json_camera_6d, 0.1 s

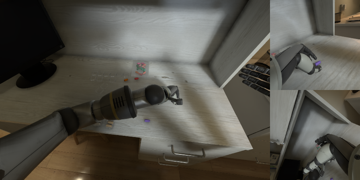R 297 -40 266, -90 -39 18, 35 -41 85, 81, tips 13 -10 103, 18 89 104, 3 90 105, -11 90 102, -24 88 86. L 201 46 536, 50 60 62, -39 80 -46, 13, tips 13 -21 104, 13 -58 105, 5 -37 63, -8 -34 55, -18 -33 50. Camera 1230, 0 -63 -77
{"right": {"position": [0.297, -0.040, 0.266], "rotation": [0.255, -0.827, -0.501, 0.346, -0.406, 0.846], "gripper": 0.081, "thumb": [0.013, -0.010, 0.103], "index": [0.018, 0.089, 0.104], "middle": [0.003, 0.090, 0.105], "ring": [-0.011, 0.090, 0.102], "little": [-0.024, 0.088, 0.086]}, "left": {"position": [0.201, 0.046, 0.536], "rotation": [0.772, 0.007, -0.636, -0.389, 0.797, -0.463], "gripper": 0.013, "thumb": [0.013, -0.021, 0.104], "index": [0.013, -0.058, 0.105], "middle": [0.005, -0.037, 0.063], "ring": [-0.008, -0.034, 0.055], "little": [-0.018, -0.033, 0.050]}}

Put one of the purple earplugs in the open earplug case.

{"right": {"position": [0.297, -0.040, 0.266], "rotation": [0.255, -0.827, -0.502, 0.346, -0.407, 0.846], "gripper": 0.081, "thumb": [0.013, -0.010, 0.103], "index": [0.018, 0.089, 0.104], "middle": [0.003, 0.090, 0.105], "ring": [-0.011, 0.090, 0.102], "little": [-0.024, 0.088, 0.086]}, "left": {"position": [0.201, 0.046, 0.536], "rotation": [0.768, 0.008, -0.640, -0.392, 0.796, -0.461], "gripper": 0.013, "thumb": [0.012, -0.021, 0.104], "index": [0.012, -0.058, 0.105], "middle": [0.005, -0.037, 0.063], "ring": [-0.008, -0.034, 0.056], "little": [-0.018, -0.033, 0.050]}}
